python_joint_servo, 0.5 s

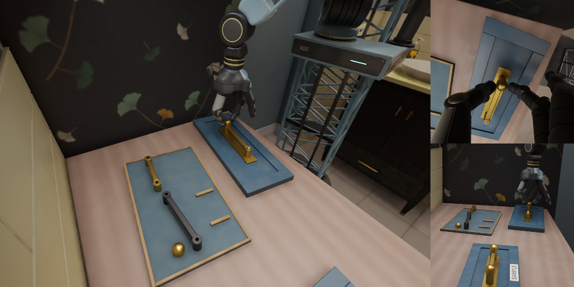R joints -37 52 -54 125 70 43 113, 578 -65 79, 0 0 -100, -100 0 0, 23, tips 0 -25 176, 30 96 176, 0 21 178, -30 98 176. Torso joints 598. Base. Camera 1058 355 461, -56 -55 -61, -73 68 5
arm.servo_j([-0.640, 0.914, -0.941, 2.175, 1.216, 0.751, 1.979])
arm.gripper.move(0.023)
arm.move_thumb(0.000, -0.025, 0.176)
arm.move_index(0.030, 0.096, 0.176)
arm.move_middle(0.000, 0.021, 0.178)
arm.move_ring(-0.030, 0.098, 0.176)
torso.move(0.598)
base.move(0.000, 0.000, 0.000)

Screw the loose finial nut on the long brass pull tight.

arm.servo_j([-0.549, 0.833, -0.817, 2.172, 1.109, 0.645, 1.195])
arm.gripper.move(0.032)
arm.move_thumb(0.000, -0.029, 0.176)
arm.move_index(0.030, 0.120, 0.161)
arm.move_middle(0.000, 0.026, 0.178)
arm.move_ring(-0.030, 0.122, 0.160)
